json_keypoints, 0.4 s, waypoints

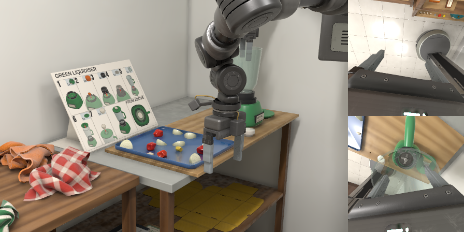R 434 -367 292, 0 0 -100, 42 -91 0, 95. L 320 401 135, 1 1 -100, -38 -93 -1, 110. Camera 77 1417 534, 33 -90 -26, -94 -35 1
{"right": {"points": [433.4, -367.2, 412.4, 409.1, -315.0, 292.3, 458.1, -419.4, 292.4]}, "left": {"points": [319.8, 399.9, 254.8, 296.0, 340.4, 134.3, 345.0, 460.8, 135.3]}}

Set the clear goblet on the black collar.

{"right": {"points": [434.4, -366.1, 411.3, 412.3, -319.7, 291.3, 456.6, -412.2, 291.2]}, "left": {"points": [320.2, 400.3, 254.5, 296.4, 340.7, 134.0, 345.4, 461.1, 134.9]}}
